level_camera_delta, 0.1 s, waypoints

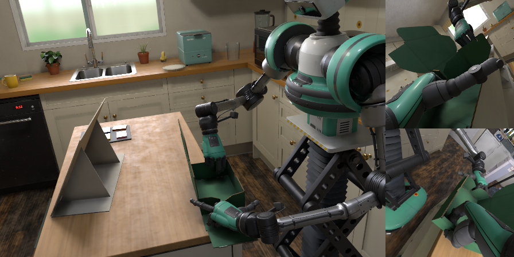R 44 618 1064, -6 98 20, 23 20 -95, 4, tips 14 35 123, 22 54 123, 7 54 124, -10 43 56, -22 42 51. L 24 675 833, -38 82 43, 59 57 -57, 15, tips 123 -13 38, 21 -44 63, 6 -42 62, -17 -144 99, -24 -37 54. Base. Camera 1516, -3 39 92, 100 8 0

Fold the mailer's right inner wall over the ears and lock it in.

R499505500501500500496t498530486i498489495m499491495r500499501l500500500 L516513499500494503499t500499500i500500500m499504500r505496494l500499501 B500500500
